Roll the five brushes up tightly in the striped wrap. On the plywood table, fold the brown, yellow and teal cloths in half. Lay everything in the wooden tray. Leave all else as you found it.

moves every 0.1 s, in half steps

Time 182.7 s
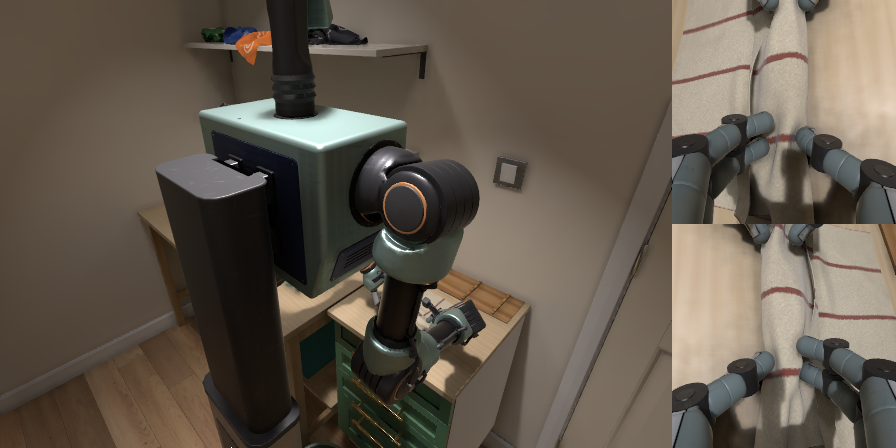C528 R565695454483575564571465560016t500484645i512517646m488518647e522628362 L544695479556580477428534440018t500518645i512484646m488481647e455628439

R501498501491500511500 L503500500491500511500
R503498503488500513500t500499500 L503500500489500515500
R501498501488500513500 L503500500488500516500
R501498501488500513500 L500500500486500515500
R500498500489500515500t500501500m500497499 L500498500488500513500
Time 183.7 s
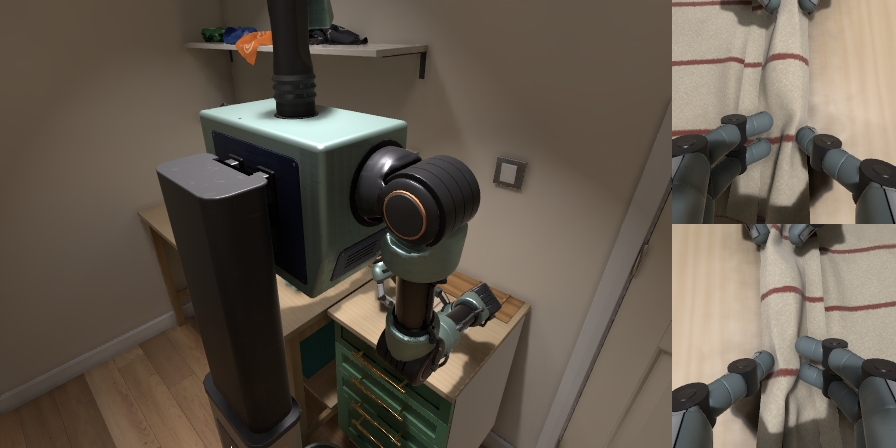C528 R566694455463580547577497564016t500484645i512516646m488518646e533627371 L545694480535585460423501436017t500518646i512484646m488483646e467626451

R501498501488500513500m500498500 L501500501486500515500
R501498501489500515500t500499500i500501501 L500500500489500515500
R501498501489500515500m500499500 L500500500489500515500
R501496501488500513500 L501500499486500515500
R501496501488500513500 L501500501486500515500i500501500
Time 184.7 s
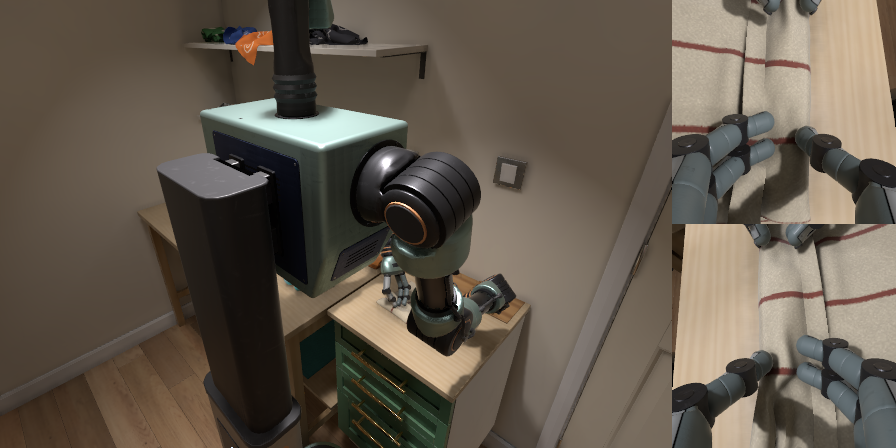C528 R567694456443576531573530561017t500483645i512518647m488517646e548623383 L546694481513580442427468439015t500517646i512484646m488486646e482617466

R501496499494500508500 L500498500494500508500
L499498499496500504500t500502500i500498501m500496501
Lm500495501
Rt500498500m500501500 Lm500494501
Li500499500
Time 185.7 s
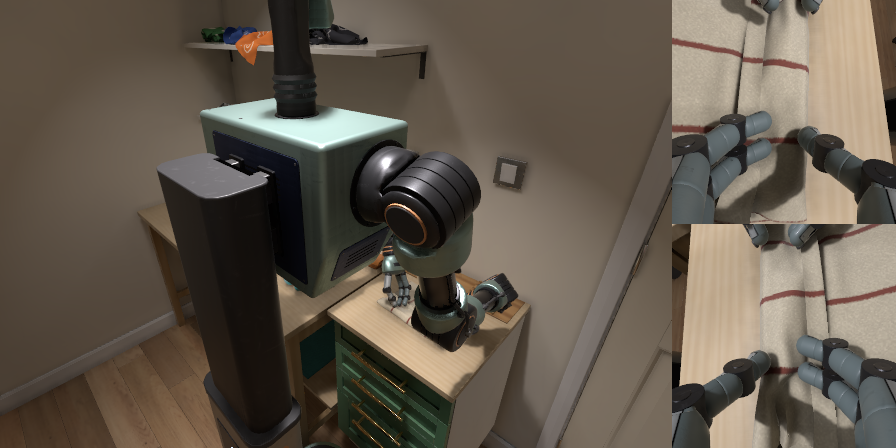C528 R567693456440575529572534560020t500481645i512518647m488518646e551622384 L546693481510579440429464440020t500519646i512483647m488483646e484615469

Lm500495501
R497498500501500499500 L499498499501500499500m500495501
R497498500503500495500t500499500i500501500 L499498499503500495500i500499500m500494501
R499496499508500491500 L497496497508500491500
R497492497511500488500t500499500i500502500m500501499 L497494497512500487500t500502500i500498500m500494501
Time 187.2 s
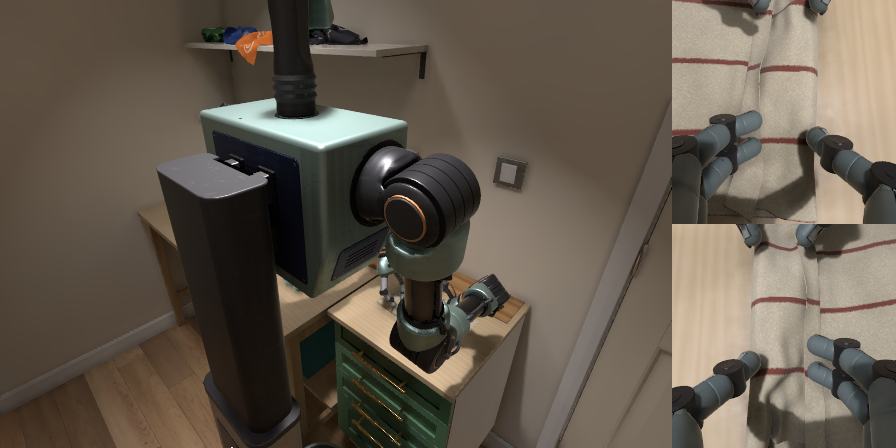C528 R567692456456580541576510564036t500473645i512526647m488526646e540626376 L546692482527584453424488436035t500527646i512475647m488474647e473623457

R501506501495500507500 L501506501497500505500t500503500i500497500m500497500
R501512501494500508500 L501512501494500508500
R503512500495500507500 L503512500494500508500m500496500
R503508500496500504500 L499512499
L500506497497500503500
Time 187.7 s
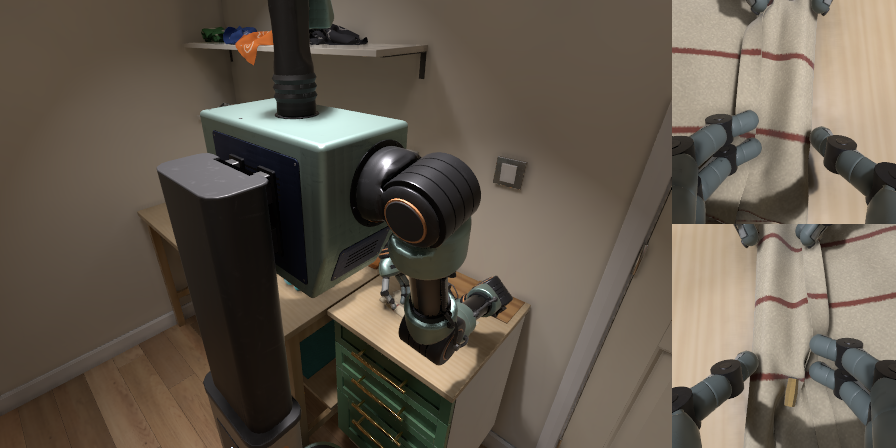C528 R568695457451579537576517563038t500471645i512527647m488527646e544624379 L547694482523583450425482437038t500529646i512473647m488476646e477621461

Lm500496501
Lm500495501
Lm500494501
hold
Lm500494501
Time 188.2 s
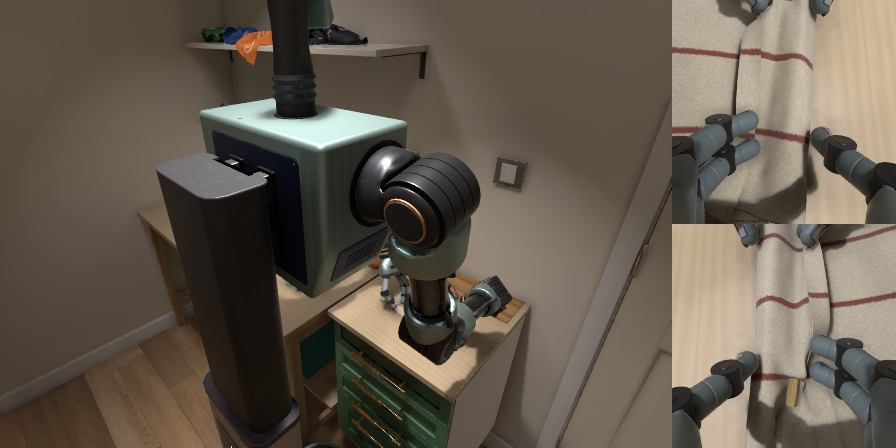C528 R568695457451579537576517563039t500471645i512527647m488527646e544624379 L547694482522583449425482437038t500529646i512473647m488474646e477621461

hold
R500500500 Lm500495501
Rm500501501 Lm500495501
R500498500
hold
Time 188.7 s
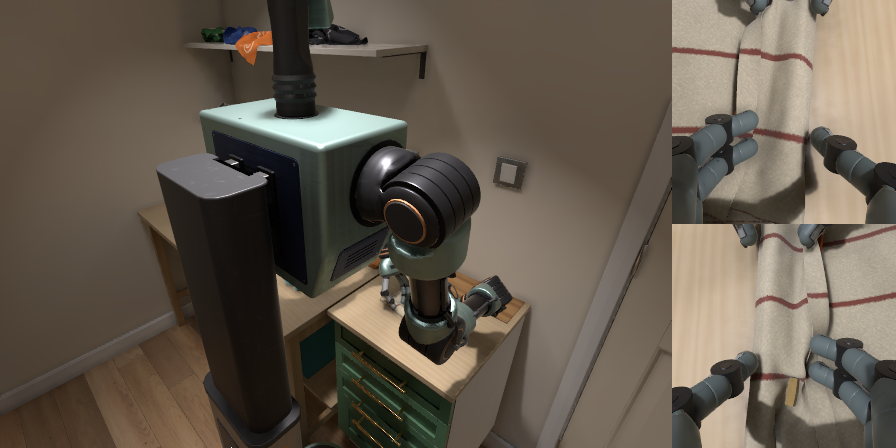C528 R568694457451579537576517563038t500471645i512527647m488527647e544624380 L547694482522583449425482437039t500529646i512473647m488472646e477621461

hold
hold
Rm500502500
hold
R500500500t500501500i500498500m500499500 Lt500497499i500502499m500500501
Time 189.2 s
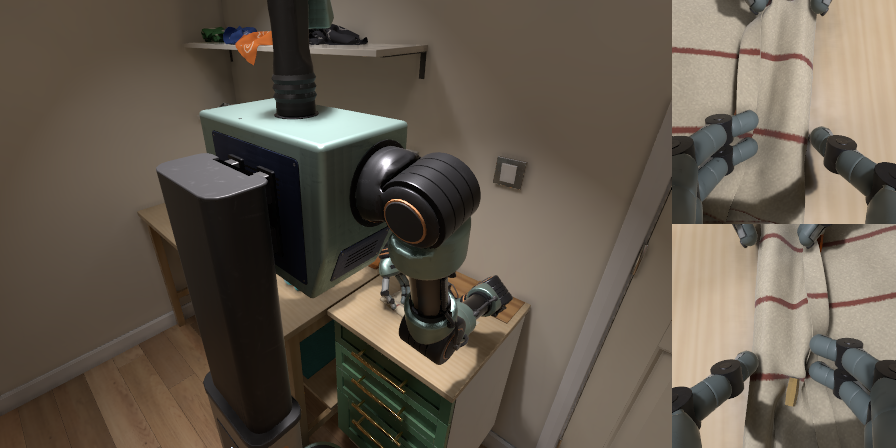C528 R568695457451579537576517563038t500471645i512527647m488527646e544624380 L547694482522583449425482437039t500529646i512473647m488472646e477621461

R501500501500500503500t500503499i500497499m500497499 L501500501499500501500t500494499i500505499m500503500
R501500501498500504500m500497500 L503500503497500503500t500493498m500504499
R501500501497500503500 L501502501496500504500t500494499i500505499m500504499
R501498501497500503500i500499500 L501500501497500505500t500500501i500501501m500501501
R501498501497500503500t500501500i500499500m500499500 L501500501498500504500t500500501i500501500m500499501
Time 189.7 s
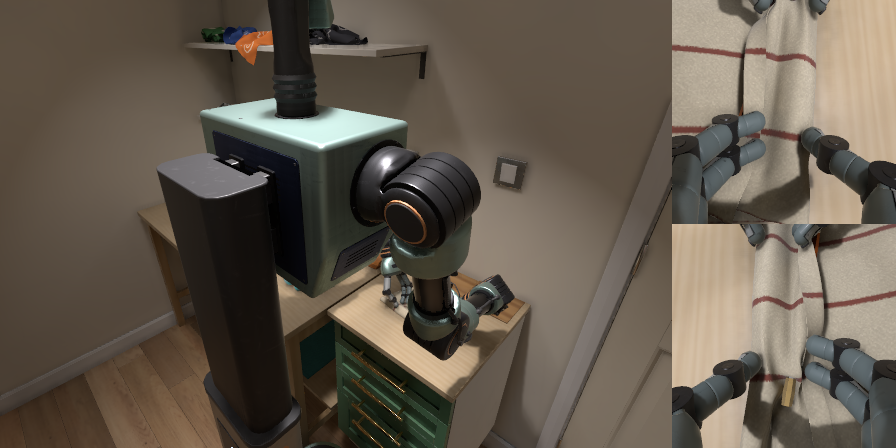C528 R569695458449578536575520563033t500474644i512525646m488524646e546623381 L548694483520583448425479437027t500522644i512478646m488479645e479619464

R503498503497500503500t500502500 L501500501497500503500t500496499i500503499m500502500
R503500503498500504500i500499500 L501500501496500504500t500493499i500505499m500503500
R503498503498500504500i500499500 L501500501t500494498
R503498503497500503500m500499500 L501500501497500503500t500496499i500504500m500501500
R501498501497500503500i500499500 L501500501496500504500t500497500i500504500m500501500
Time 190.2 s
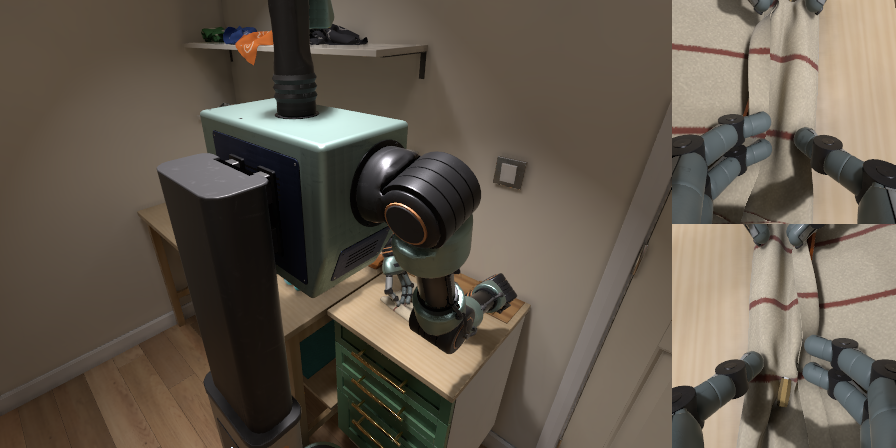C528 R570695459447578534574524562029t500476644i512523646m488522646e549622384 L549694483518582445426475438016t500516643i512483645m488484645e482617467

R501498501497500503500t500501500i500499500 L501500501m500501500
L499500501498500504500t500498500
Ri500499500 Li500502500m500500501
R499500499 L499500499i500501500
Lt500501501i500500501m500498502
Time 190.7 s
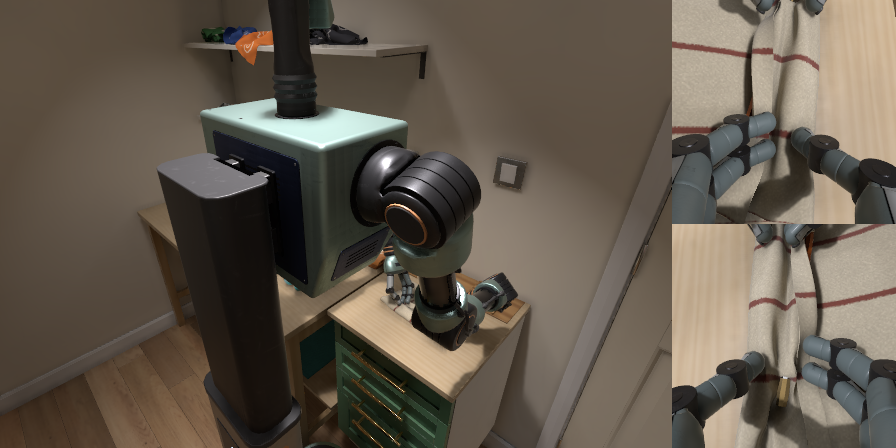C528 R570695459446577533574525562028t500477644i512522646m488521646e551621385 L549694484516582445426472438011t500514644i512486645m488486645e484615469

Ri500499500
Rt500501500
hold
hold
Rm500499500
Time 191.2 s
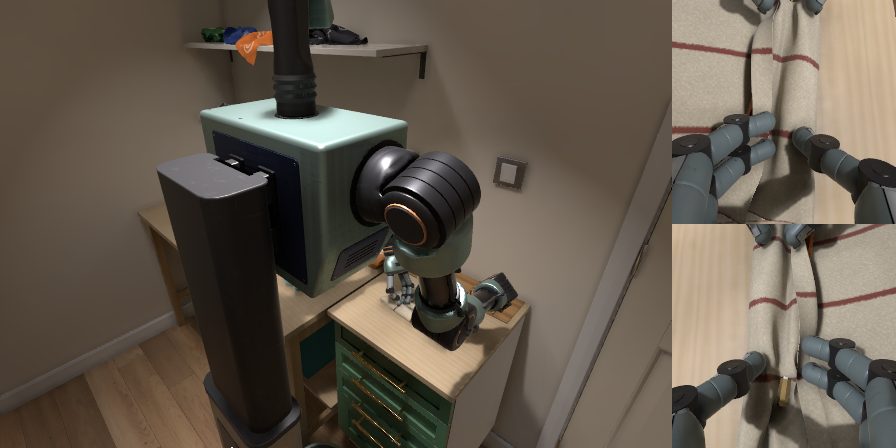C528 R570695459446577533574525562027t500477644i512521646m488521646e551621385 L549694484516582445426473438013t500515645i512485646m488486646e484615469

hold
hold
R499498499t500501500i500499500
R499496499 L497498497t500501501i500499500
R499492499 L497494497t500503501i500497500m500496501
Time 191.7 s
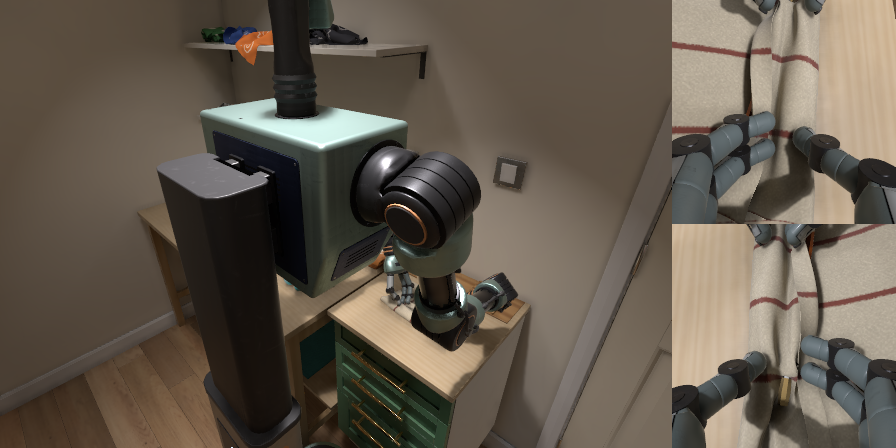C528 R570694459446577533574525562025t500478644i512521646m488520645e551621385 L549694484516582445426472438014t500516645i512485646m488486646e484615468

R499486499503500497500 L497488497502500496500t500506501i500495501m500494501
R497482500504500496500 L497482497503500495500t500505500i500496500
R497480500506500495500t500499501i500501501m500501501 L496480498506500495500t500506500i500494500m500494500
R499480499506500492500t500496501i500505501m500505501 L497480500509500492500t500503500i500497500m500497500
R500482494505498488500t500493501i500507501m500507501 L497482503512500489500t500506500i500494500m500494500
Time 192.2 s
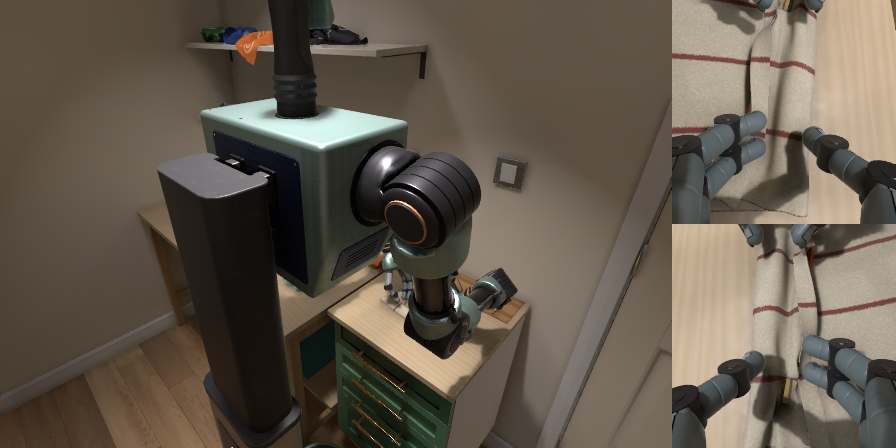C528 R570690459450579536575518563029t500476645i512523646m488523646e547623382 L549690484521584449425480437027t500523646i512479647m488478647e479619464

R502484493505498485500t500495500i500505500 L497484505515500490500t500503500i500496500m500496500
R502484493507498483500t500493500i500507500m500507500 L497482508516500488500t500506500i500493500m500494500
R502484493507498483500t500496500i500504500m500504500 L495482507515500487500t500503500i500496500m500497500
R502484493505500485500t500494500i500506500m500506500 L494484505513500491500t500506500i500494500m500494500
R502484493505500488500 L494484505510500494500t500503500i500497500m500497500
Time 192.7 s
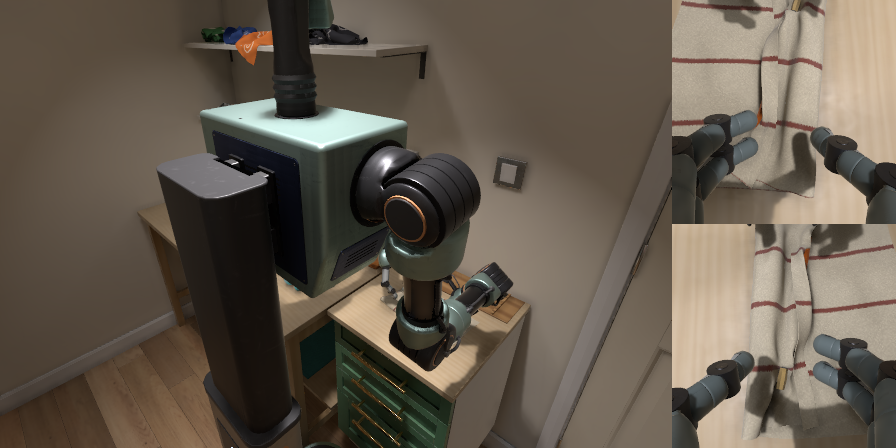C528 R571686457462583540576504565046t500468645i512531647m488531647e539626377 L548686486529587461424496435042t500530646i512471647m488471647e473623456

R502484496505500490500t500495500i500505500m500505500 L497484505510500494500t500506500i500494500m500493500
R502484496503500492500t500496500i500504500m500504500 L495486507509500495500t500503500i500497500m500497500
R502484496505500493500t500496500i500505500m500505500 L496486504507502496500t500507500i500494500m500493500
R502486496505500493500t500496500 L496486504507502496500t500503500i500497500m500497500
R502490496 L496488501504500499500t500505500i500495500m500495500
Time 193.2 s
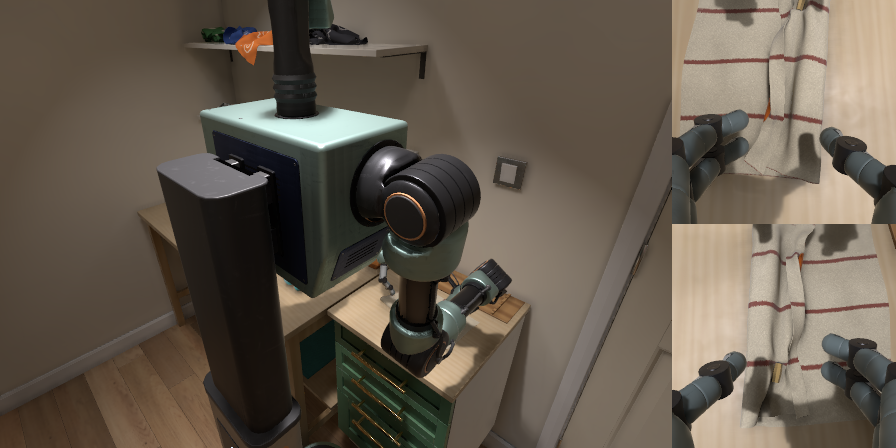C528 R572683456468584543576496565058t500462645i512537647m488537646e536627374 L547682488533589467423504436055t500536646i512465647m488465647e470625453

R500492497500500497500 L497494500503498500500
R500496497501500499500
L499498499
hold
hold
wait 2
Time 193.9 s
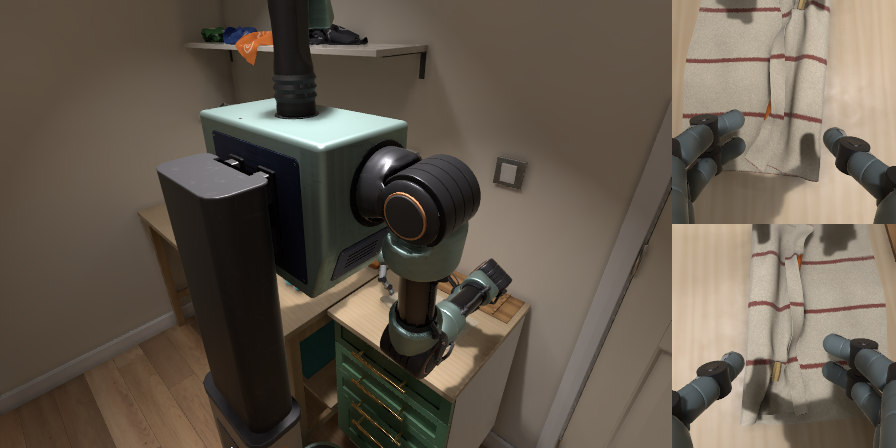C528 R572682456468584544576495565059t500461645i512537646m488537646e535627374 L547682488533589468424505435060t500539646i512462647m488462647e470625452

R504500502497500497500 L504500504503500503500
R514502506495500494500t500501500 L508502512505500506500
R529504512491500492500 L518506524509498510500
R542508517485500489500i500499500m500499500 L528508531513496515500t500499500i500501500m500501500
R547508520484502488500 L532508536517496517500
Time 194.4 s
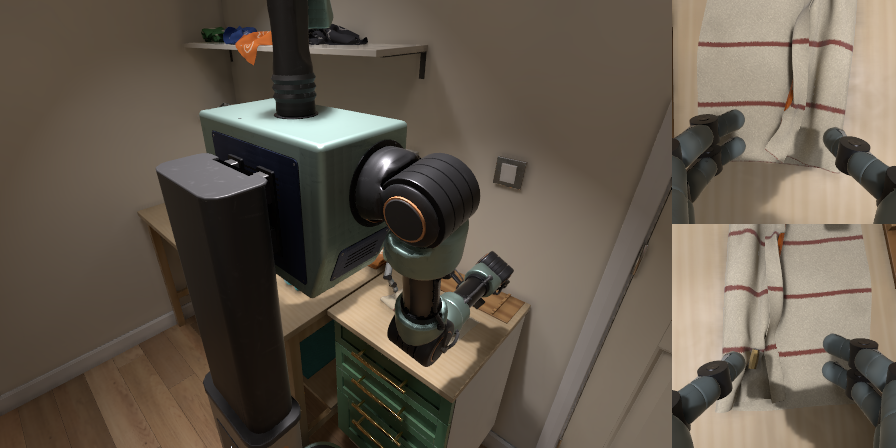C528 R580684459474590536576496565059t500461645i512537647m488537646e539625379 L552684494524594476425503434059t500539646i512463647m488462647e477622455

R546508518484502485500 L530508537517496517500
R544508517484500485500t500501500 L531508534517496517500
R544508517485500486500 L531508534517494517500t500499500
R544508517484500488500t500504500i500497500m500497500 L529508536517494517500i500501500m500501500
R544508517484500488500t500501500i500499500m500499500 L529508536516496515500
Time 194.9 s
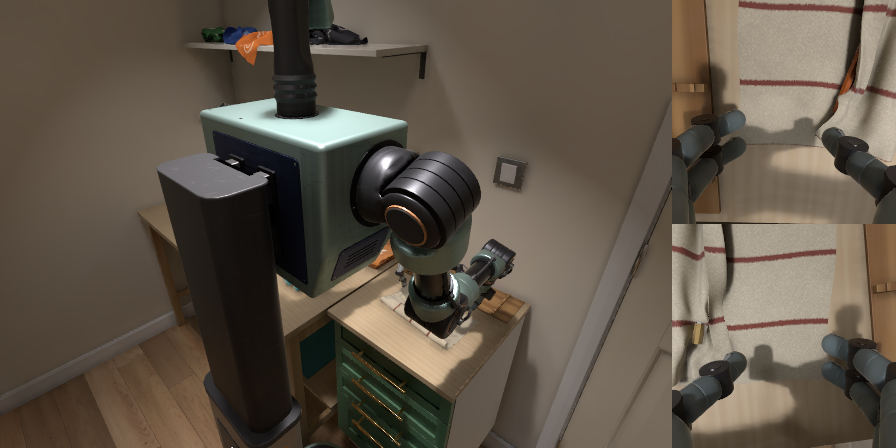C528 R592687463485596523576496565056t500463645i512536647m488536647e548620391 L559687504511599490427501432058t500538646i512463647m488463647e490613462

R533504513488500489500 L521506527513498512500
R519502507493500493500 L510502515509498508500
L503498503
R499496499
hold
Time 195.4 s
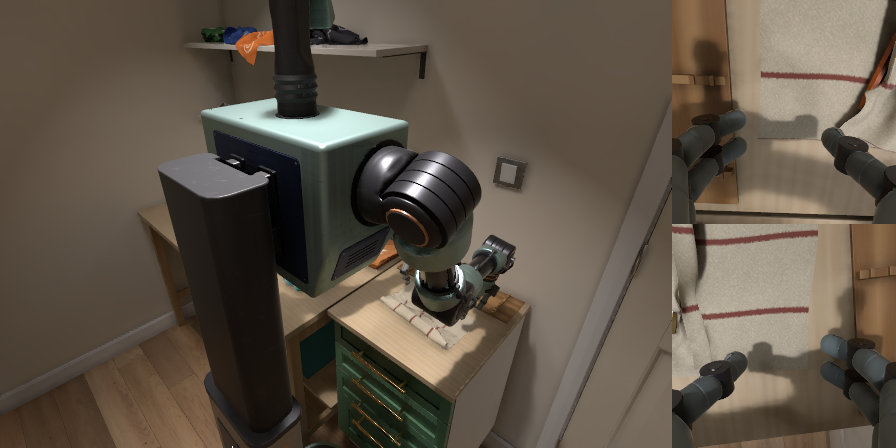C528 R597688465490598517575496566055t500463645i512536647m488536647e552616395 L563688508505600497428501431057t500538646i512464647m488463647e496608466

hold
L499500499
R499506499e503506503 L500506500e502504506
R499516499e503516503 L497516500e502514506
R497520497e503520503 L496518498e501520504
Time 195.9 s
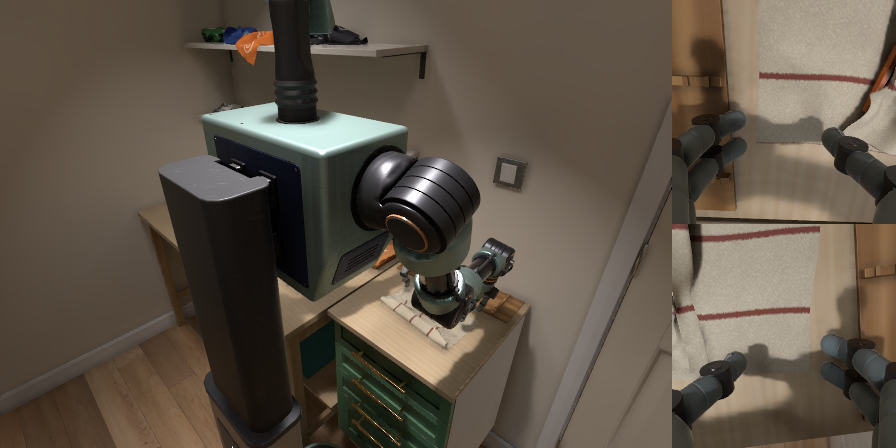C528 R597691465490598517575496566055t500463645i512536647m488536647e552618395 L563691508505600497428501431057t500538646i512464647m488463647e497610466

R499510499e503512503 L499510499e503512503
R499502499
hold
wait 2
R499500499 L497500497
R499504499 L497504497
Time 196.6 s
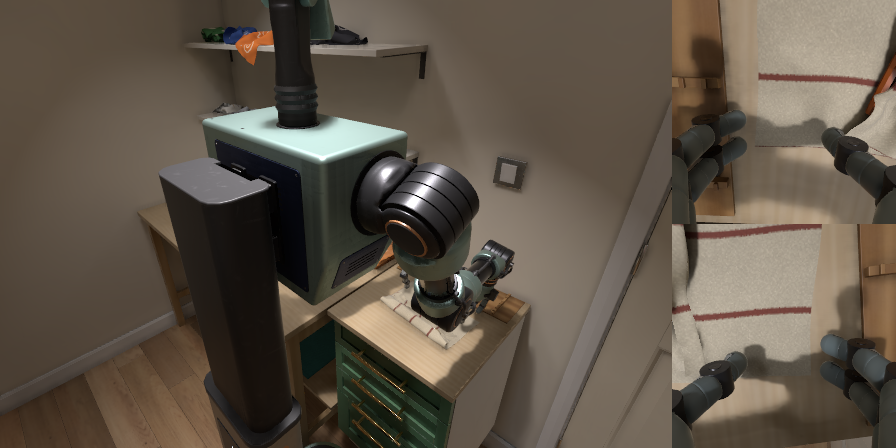C528 R597692465490598517575496566055t500463645i512536647m488536647e552620395 L563692508505600497428502431057t500538646i512464647m488463647e497611466

R499510499 L497510497
R497514497 L499512499
R497516497499500501500 L499514499499500501500
R499514499 L497514500
R499510499 L497510500
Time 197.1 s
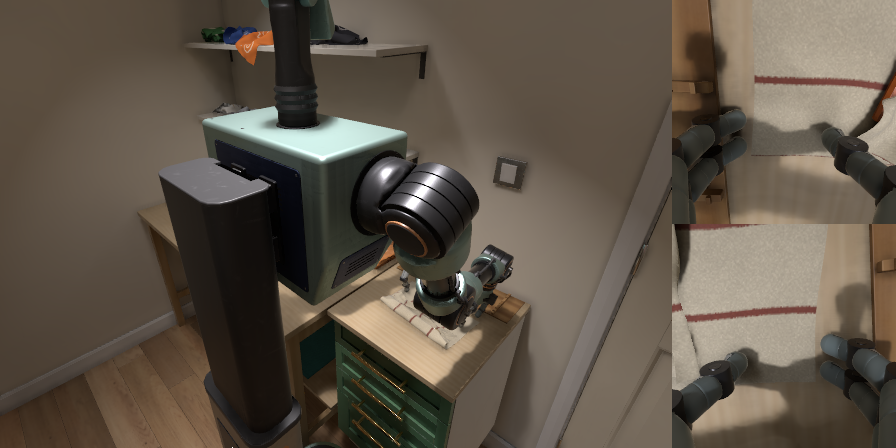C528 R597696465489598517575497566055t500463645i512536647m488536647e553619396 L563696508504600497428500431057t500538646i512464647m488463647e498609469

R499506499 L499506499
hold
Rm500501500
hold
hold
R497500497t500502500i500498500m500499500 L496500496t500497500i500502500m500502500
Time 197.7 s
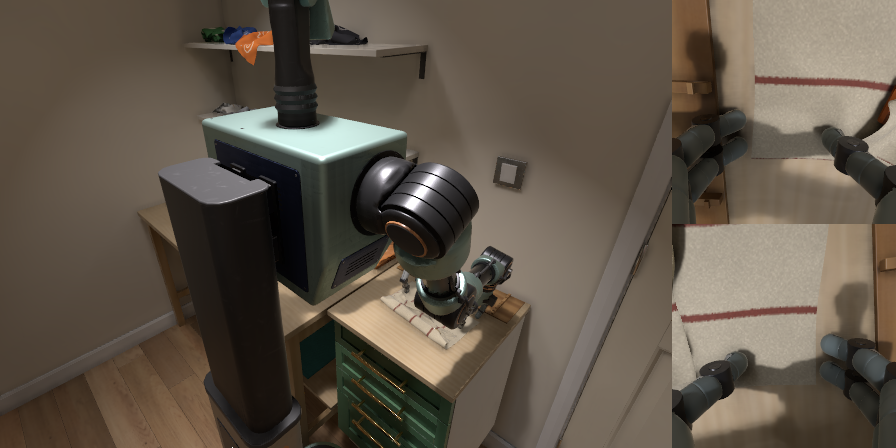C528 R597697465489598517575497566055t500463645i512536647m488535646e554619396 L563697508504600497428501431057t500538646i512464647m488464647e499608469

Rt500506500i500496500m500496500 Lt500494499i500505499m500504499
Rt500509499i500493499m500493500 L495500494t500491498i500507499m500507499
R495500497t500509499i500493499m500492500 Lt500494499i500505499
Rt500508499i500493499m500491499 Lt500493499i500506500m500507500
R495500497500500500500t500498501i500500501m500498501 L495498497t500496500i500504500
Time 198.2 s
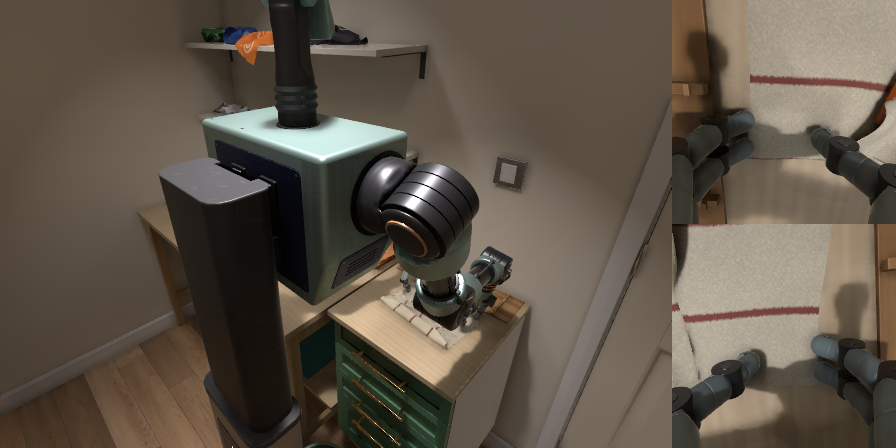C528 R597697465490598517575497566037t500474644i512527646m488529646e553620396 L563697508504600497428501431040t500528644i512471646m488470646e498609469

Ri500502501 L493498495t500493499i500506499m500507499
R496498496t500497501i500501501m500500501 Lt500502501i500499501m500499501
R496500496 Lt500504501i500498501m500499501
R495500497500500500500 L497498497t500504502i500499501m500499502
Rt500504499i500497499m500496499 Lt500501501
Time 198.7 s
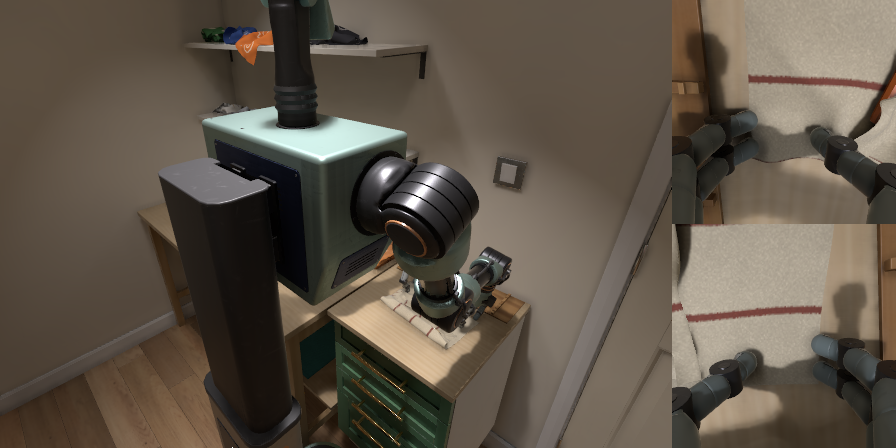C528 R596697464490598517575496566041t500470645i512529647m488530647e552620395 L562697507504600497428501431039t500529645i512472647m488473646e497610468

Rt500506499i500495499m500494499 L496500496m500499501
R497500497500500500500t500508498i500494498m500492498 Lt500496499i500503499m500502499
R496500496t500505499i500496499m500495499 L496500496t500493498i500506499m500505499
Rt500506499i500495499m500494499 L496500496t500491498i500507499m500508499
Rt500502500i500498500m500497500 Lt500493498i500506499m500507499
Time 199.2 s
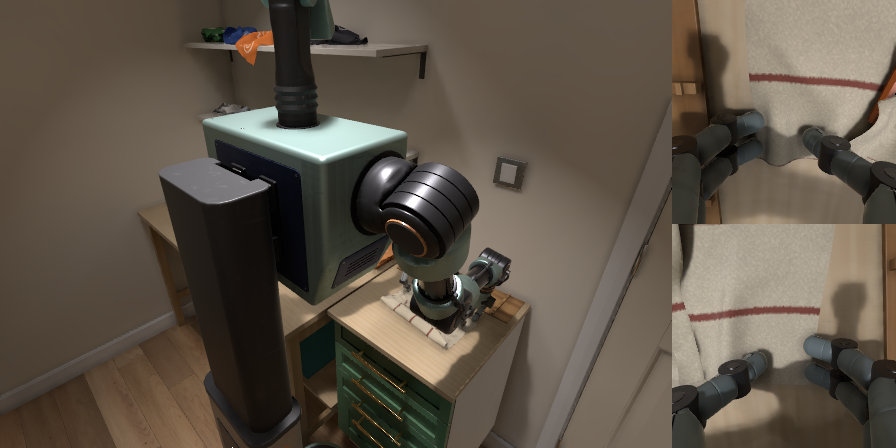C528 R596697464490598517575496566025t500479644i512522645m488522645e551621394 L562697507504600497428501431027t500521644i512478646m488477646e497611467

R496498498t500504500i500496500m500495500 L495498497t500494499i500505499m500506499
R496498498501500499500t500501500i500498500m500497500 Lt500498500i500503500m500503500
R497498497t500504499i500496500m500496500 L497498497t500497500i500504500m500504500
R497498497t500502500i500498500m500498500 L497498497t500499500i500502500m500502500
Rt500504500i500497500m500497500 Lt500497500i500503500m500504500
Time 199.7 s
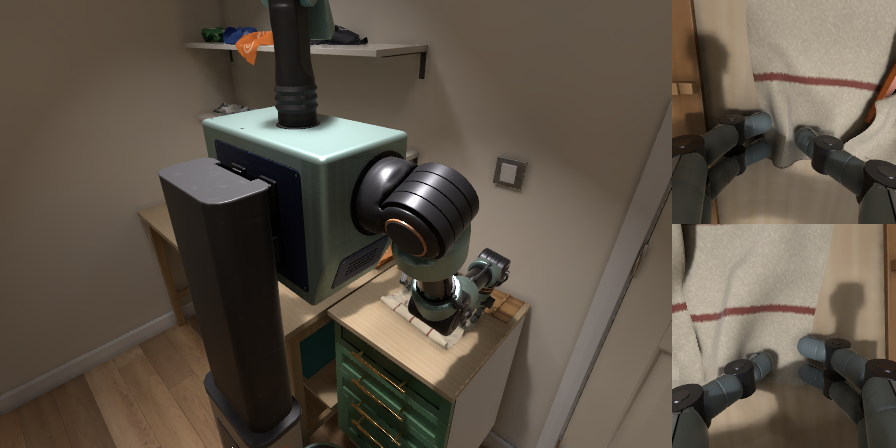C528 R595697464491598518575495566018t500483643i512518645m488518645e550621394 L561697507504600497428501431017t500517643i512483645m488483645e497611467

R497498497501500499500t500501500 Lt500499500m500502500
Rt500503500i500497500m500496500 L496498498501500499500t500497500i500503500m500503500
Rt500501500m500498500 L495498497t500496499i500504499m500504499
R496498498501500499500t500503500i500497500m500497500 L496498496
Rt500501500i500498500 Lt500496499i500503499m500504499
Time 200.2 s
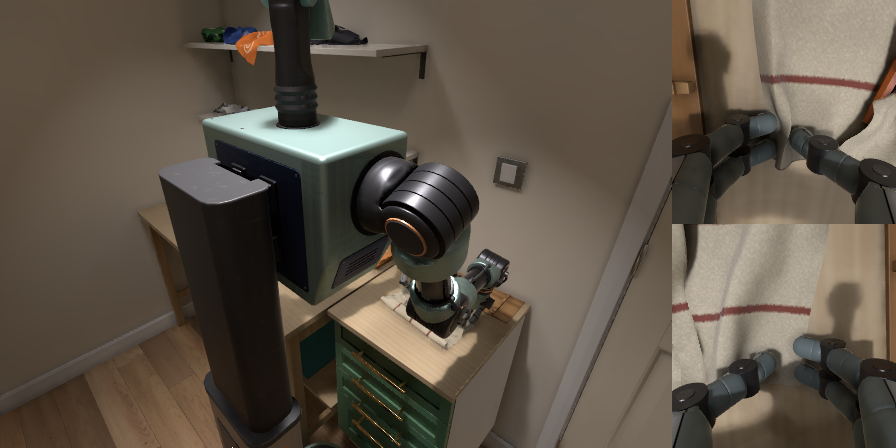C528 R595697463492598519575494566011t500486643i512514645m488515645e549622393 L561697506504600497428501431008t500512643i512487645m488487644e496612466

R499500499501500499500t500503499i500497499m500497499 L497498497i500502500
R499500499t500504499i500497499m500496499 Li500502500m500502500
Lt500498500i500502500m500502500
R497498497i500498500 Li500502500
Rt500502500i500498500m500498500 Li500502500m500502500
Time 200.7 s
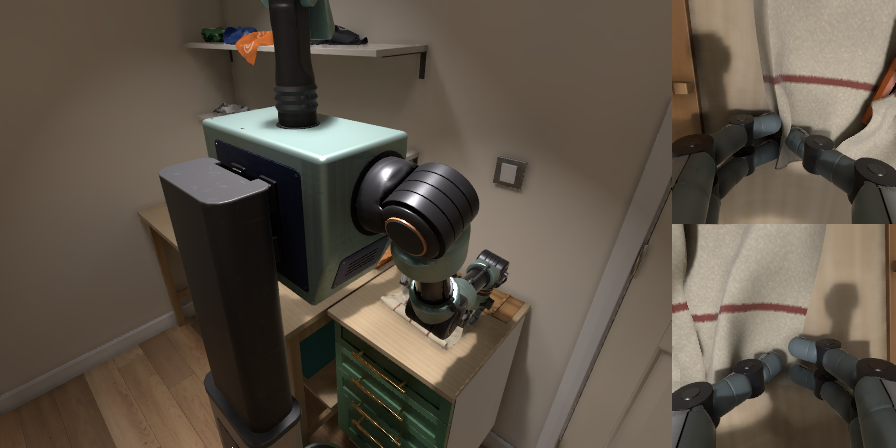C528 R595697463492598519575493565003t500490642i512511644m488511644e549622393 L561697506504600497428501431002t500509642i512490644m488490644e496613465

Ri500498500m500498500 Lt500498500i500502500
Rt500502500i500498500m500498500 Li500502500m500502500
Rt500494503i500504503m500504503
Ri500504502 Lt500501501i500500501m500500501
Rm500506503 Lt500502502i500499501m500499501
Rt500497501 Lt500503502i500498501m500498501
Rt500497501m500506502 Lm500498501
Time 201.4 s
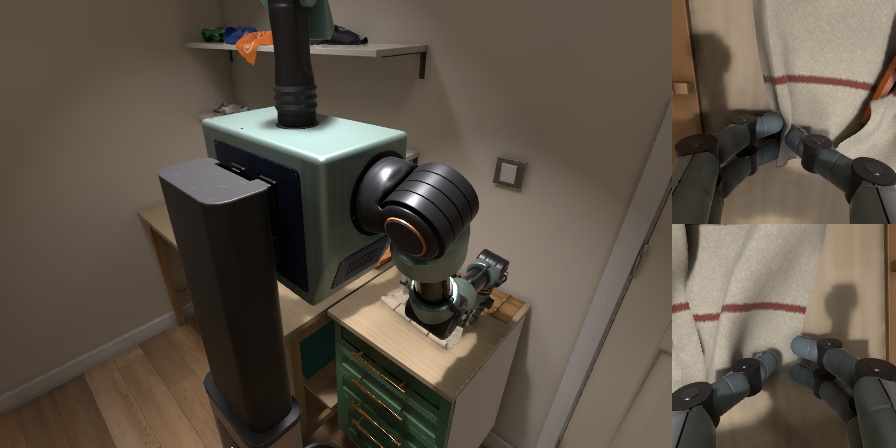C528 R595697463492598519575493565009t500486645i512514646m488512646e549622393 L561697506505600497428501431002t500510644i512490645m488491645e496613465

hold
Lt500502501
Rm500505501
Rt500497501m500505501 Lt500495498i500505499m500504499
Lt500486494i500512496m500511496
Lt500478488i500518492m500517492
Rm500503501 Li500516492m500516492
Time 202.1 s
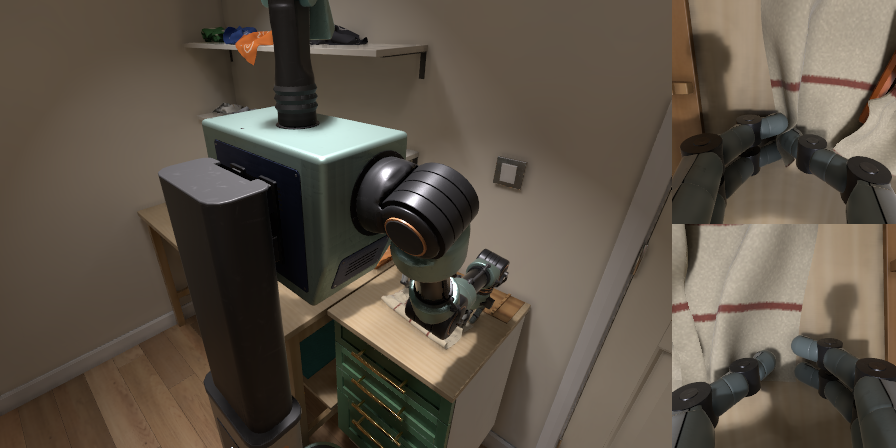C528 R595697463492598519575493565012t500485645i512514646m488516647e549622393 L561697506504600497428501431000t500505642i512495644m488494644e496613465

Lt500482489
Rm500502501 Lm500516493
hold
Rm500501501
hold
hold
Rm500501501
hold
Rm500500501
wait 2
R497504497500500500500
hold
Rt500500501m500501500
Rt500499501
R497500497i500501500
R497498497t500499500
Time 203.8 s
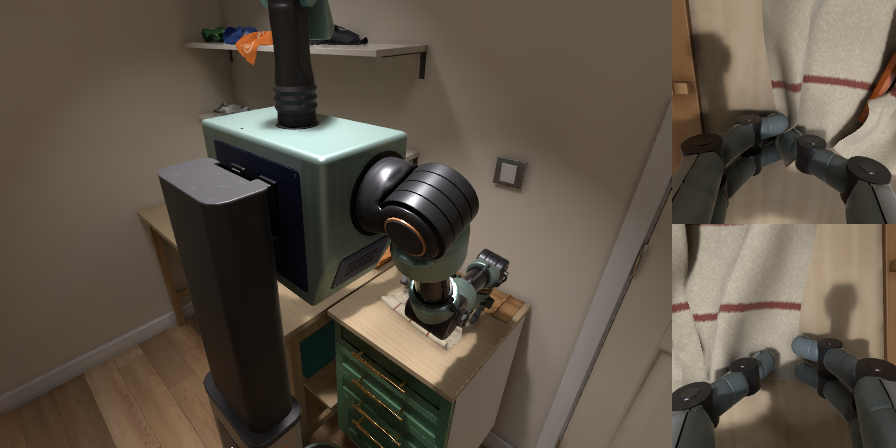C528 R595696463493598519575493565013t500484646i512514646m488515647e549622393 L561697506505600497428501431000t500505642i512495644m488495645e496613465

R497490497501500501500t500497500i500502500m500501499
R497480500501500504500t500498500i500501500m500499499
R499476499t500496500i500504501m500503500
R499484499501500501500t500500499i500501500m500501500
R497490497t500495499i500506500m500506500
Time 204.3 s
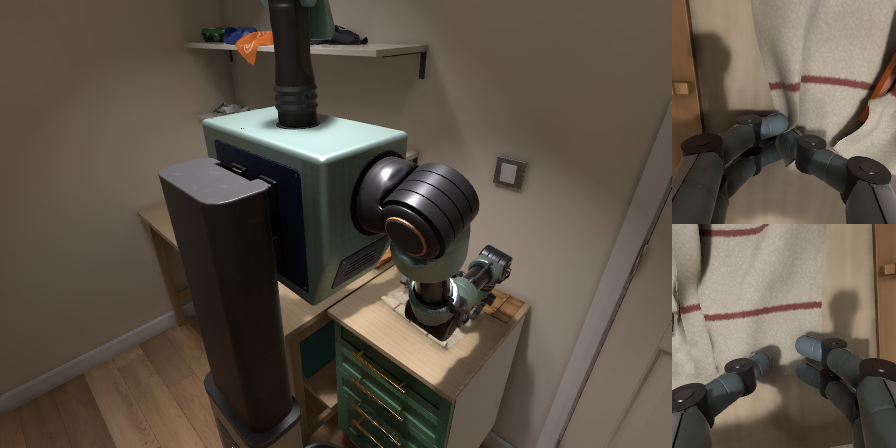C528 R595693463490597520575494565018t500481646i512517647m488517647e549623392 L561697506504600497428501431000t500505642i512495644m488495645e496613465

R497492497501498501500t500499500i500501500m500502500
R497494497t500494500i500507500m500507500
R497494497t500498500i500502500m500502500
Rt500493500i500508500m500507500
R495496497t500498500i500502500m500502500
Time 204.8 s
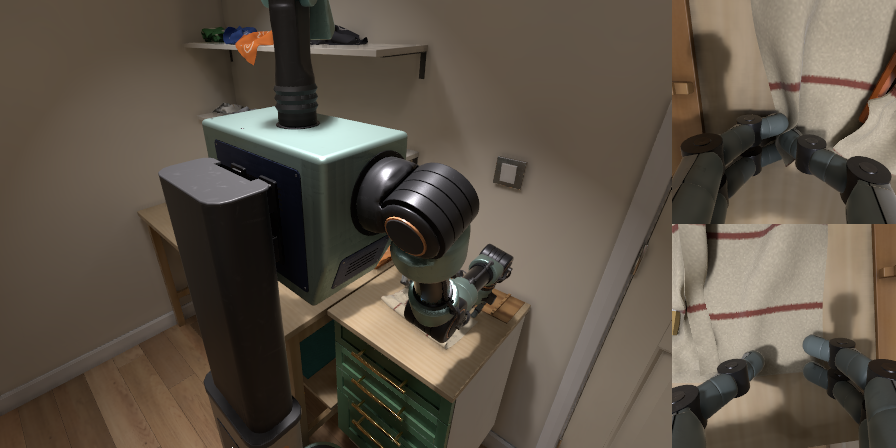C528 R594692463490597521575494566031t500475645i512524647m488523647e548623391 L561697506504600497428501431000t500505642i512495644m488495645e496613465

R495498497501500501500t500493500i500508500m500508500
R496498496t500498500i500502500m500502500
R496498496t500493500i500508500m500508500
Rt500498500i500501500m500501500
R496498498499500501500t500493500i500508500m500508500
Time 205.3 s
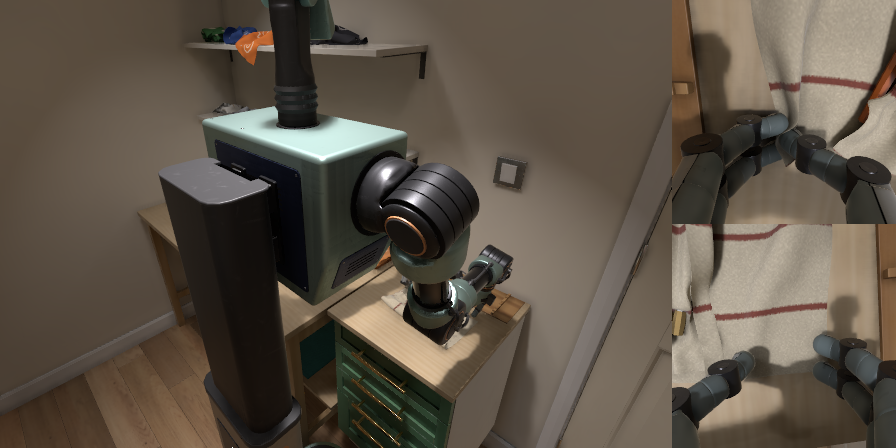C528 R594692462489597521575494566044t500469646i512530647m488530647e547624390 L561697506504600497428501431000t500505642i512495644m488495645e496613465

R496498496t500498500i500501500m500501500
Rt500492500i500508500m500508500
R496500496t500498500i500501500m500501500
Rt500492500i500508500m500508500
R495500497499500501500t500499500i500501500m500501500
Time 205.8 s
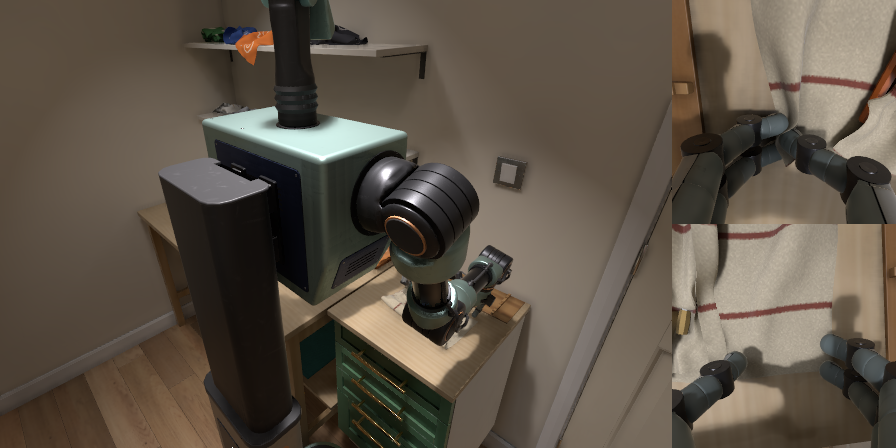C528 R593692461488597520575495566058t500461646i512537647m488537647e547624390 L561697506504600497428501431000t500505642i512495644m488495645e496613465

Rt500494500i500507500m500507500
hold
hold
hold
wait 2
R500500500
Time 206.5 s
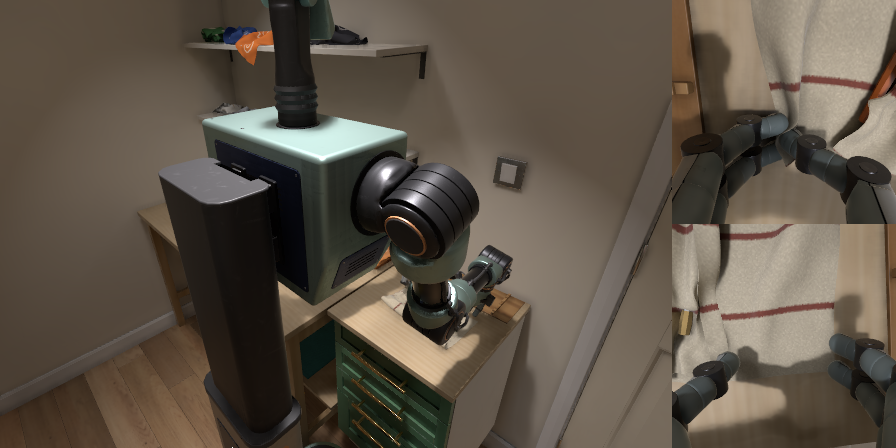C528 R593692461488597520575496566068t500457646i512542647m488542647e547624390 L561697506504600497428501431000t500505642i512495644m488495645e496613465

R503500503t500498500i500501500m500501500
R507500507500498500500
R508502512500496500500t500498500i500502500m500502500
R508506512500496500500
R505510506
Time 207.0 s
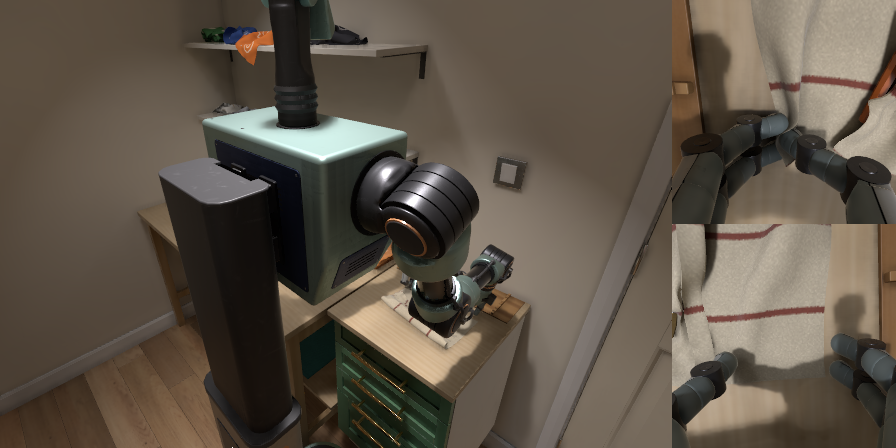C528 R595694464487597519573497568071t500455646i512543647m488543647e550622393 L561697506504600497428501431000t500505642i512495644m488495645e496613465

R503514503501498499500
R500516500
R499512499
R499506499500500497500
hold
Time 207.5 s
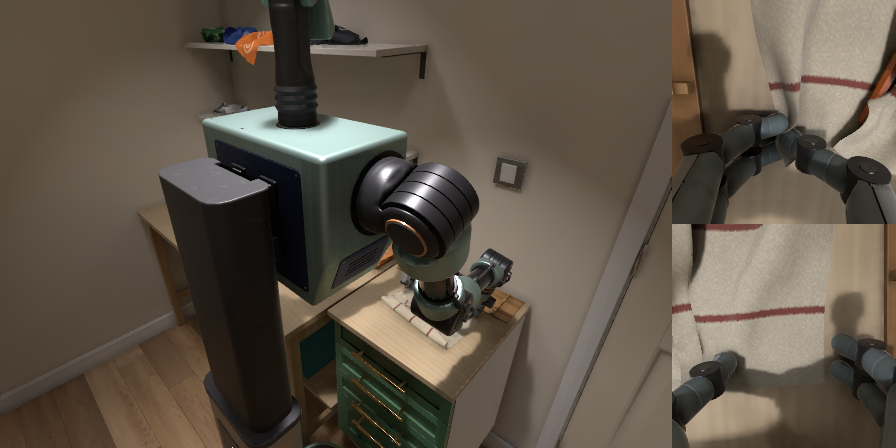C528 R595697464488597520573495568072t500454645i512544647m488544647e552621394 L561697506505600497428501431000t500505642i512495644m488495645e496613465

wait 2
R497502497t500501500i500499500
Ri500500499
R496502496t500504500i500497500m500497500
Rt500507500i500495500m500495500
R496502496501500499500t500510500i500493500m500493500
